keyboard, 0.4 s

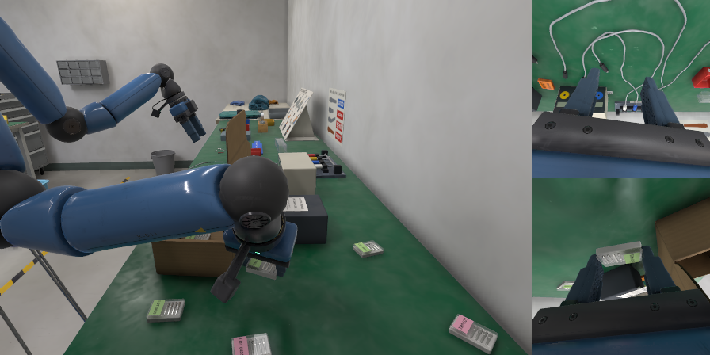R -7 305 430, 3 81 58, -96 -15 26, 52. L -241 214 1042, 45 89 4, 10 -9 99, 56. Base. Camera 381, 0 34 94, 100 1 0

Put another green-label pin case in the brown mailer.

R> a73 r28 s24 k9 e21 j5 x6
